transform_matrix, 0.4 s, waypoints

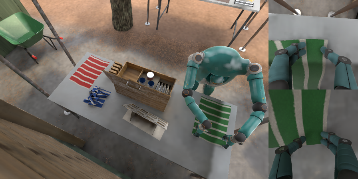R 607 -62 19, 0 0 -100, 99 -14 1, 40, tips 0 -29 145, 12 28 146, -12 28 146. L 637 184 17, 0 0 -100, 99 -15 0, 40, tips 0 29 146, 12 -28 146, -12 -28 146. Base. Camera 1053 -491 1382, -46 -17 -87, -29 96 -3
right matrix: 0.145 0.989 0.004 0.607 0.989 -0.145 -0.005 -0.062 -0.004 0.005 -1.000 0.019; gripper: 0.040; thumb: 0.000 -0.029 0.145; index: 0.012 0.028 0.146; middle: -0.012 0.028 0.146
left matrix: 0.150 0.989 0.004 0.637 0.989 -0.149 -0.005 0.184 -0.004 0.004 -1.000 0.017; gripper: 0.040; thumb: 0.000 0.029 0.146; index: 0.012 -0.028 0.146; middle: -0.012 -0.028 0.146
base: 0.000 0.000 0.000

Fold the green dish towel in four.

right matrix: 0.145 0.989 0.004 0.608 0.989 -0.145 -0.005 -0.062 -0.004 0.005 -1.000 0.015; gripper: 0.041; thumb: 0.000 -0.030 0.145
left matrix: 0.149 0.989 0.006 0.636 0.989 -0.149 -0.006 0.184 -0.005 0.006 -1.000 0.012; thumb: 0.000 0.029 0.145; index: 0.012 -0.027 0.147
